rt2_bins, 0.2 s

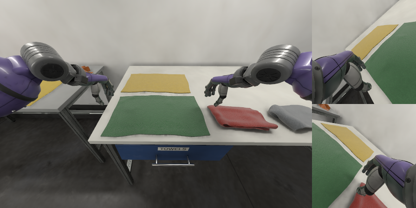R 575 -247 892, 7 1 -100, 98 19 7, 48, tips 15 15 124, 21 78 125, 4 79 126, -13 80 122. L 574 217 897, 6 -2 -100, -96 28 -7, 49, tips 15 -15 125, 21 -79 126, 4 -79 125, -12 -79 122. Base. Head 0 40. Camera 209 0 1170, 76 0 -65, 0 -100 0

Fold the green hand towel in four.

0 131 141 123 128 130 120 123 128 128 128 128 128 128 128 128 128 128 128 128 131 121 120 129 130 142 123 128 128 128 128 128 128 128 128 128 128 127 128 128 128 128 128 128
